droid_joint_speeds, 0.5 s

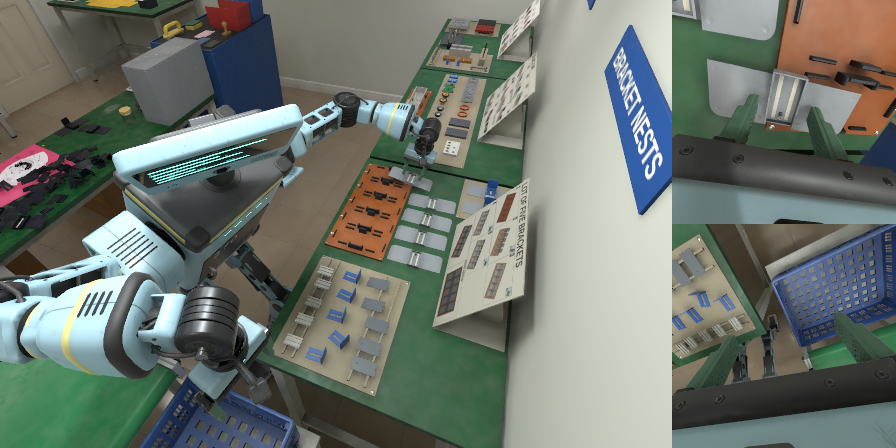R joints 4 136 41 99 130 -89 35, 469 -312 311, 0 0 -100, 0 -100 0, 110. L joints 133 86 -113 74 -87 91 -93, 377 671 39, -18 -3 -98, -97 -15 18, 57. Torso joints 365. Base. Camera 729 -397 923, -39 56 -73, 84 54 -3

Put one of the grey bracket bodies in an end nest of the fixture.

[0.00, 0.00, 0.00, 0.00, 0.00, 0.00, 0.00, 0.00, -0.04, -0.01, -0.01, -0.01, 0.02, -0.05, 0.00, 0.48, 0.000, 0.000, 0.000, 0.000]
